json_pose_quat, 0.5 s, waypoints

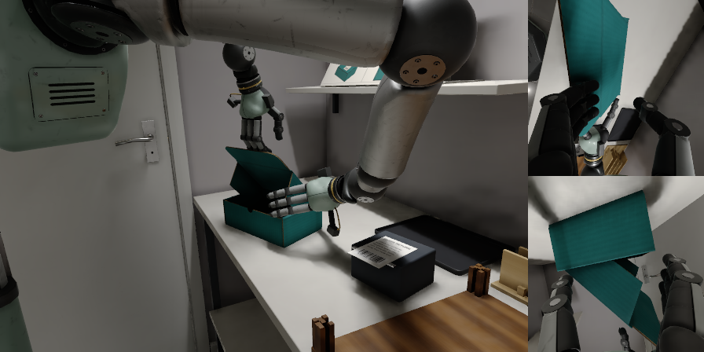R 534 -136 889, 19 90 -40, -96 26 13, 126, tips 0 -75 145, 23 74 147, 0 74 147, -23 75 147. L 541 -42 1036, 37 -1 -93, 93 -5 37, 50, tips 0 35 145, 23 -33 147, 0 -33 147, -23 -33 147. Base. Camera -128 -653 1186, 70 67 -26, 68 -73 -6
{"right": {"position": [0.534, -0.136, 0.889], "rotation": [0.401, -0.479, 0.686, 0.373], "gripper": 0.126, "thumb": [0.000, -0.075, 0.145], "index": [0.023, 0.074, 0.147], "middle": [0.000, 0.074, 0.147], "ring": [-0.023, 0.075, 0.147]}, "left": {"position": [0.541, -0.042, 1.036], "rotation": [0.131, 0.714, 0.675, 0.132], "gripper": 0.050, "thumb": [0.000, 0.035, 0.145], "index": [0.023, -0.033, 0.147], "middle": [0.000, -0.033, 0.147], "ring": [-0.023, -0.033, 0.147]}, "base": [0.000, 0.000, 0.000]}

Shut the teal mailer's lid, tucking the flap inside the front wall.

{"right": {"position": [0.535, -0.123, 0.871], "rotation": [0.403, -0.476, 0.688, 0.372], "index": [0.023, 0.073, 0.147], "middle": [0.000, 0.073, 0.147], "ring": [-0.023, 0.074, 0.147]}, "left": {"gripper": 0.051, "thumb": [0.000, 0.036, 0.144]}}
